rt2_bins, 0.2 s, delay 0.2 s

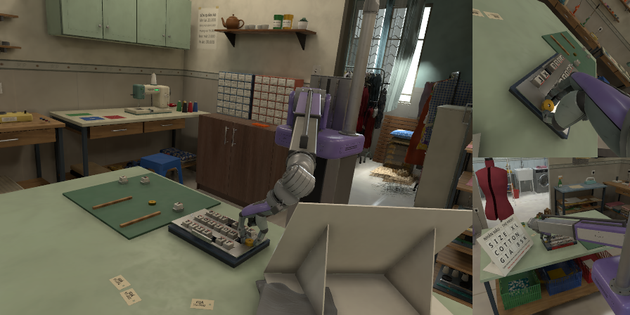R 727 314 46, 1 1 -100, 26 -97 -1, 17, tips 14 31 121, 24 64 122, 5 63 122, -8 29 64, -17 31 56. Base. Camera 1357 856 518, -68 -68 -27, -72 69 8

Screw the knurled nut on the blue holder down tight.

0 128 128 128 129 129 123 250 128 128 127 128 127 127 128 128 128 128 128 128 128 128 128 128 128 128
